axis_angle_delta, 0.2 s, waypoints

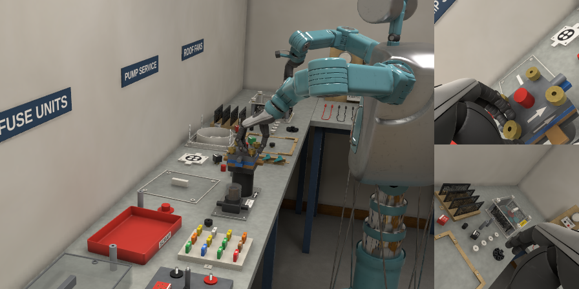R 427 -361 270, 0 0 -100, 26 -97 0, 96, tips 15 -12 123, 24 105 124, 6 106 125. L 449 241 181, 0 0 -100, -100 -5 0, 30, tips 15 -25 124, 24 -70 126, 7 -69 126. Base. Camera 166 1733 699, 25 -92 -32, -96 -27 4

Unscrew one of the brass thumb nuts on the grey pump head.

right position: 0.0 0.0 0.0; rotation: -0.99 -0.08 -0.06 0.1; index: 0.0 0.0 0.0; middle: 0.0 0.0 0.0
left position: 0.1 0.2 0.0; rotation: 0.00 0.01 -1.00 23.9; gripper: 3.1; thumb: 0.0 -0.1 0.0; index: 0.0 -0.1 0.0; middle: 0.0 0.0 0.0
base: 0.0 0.0 0.0
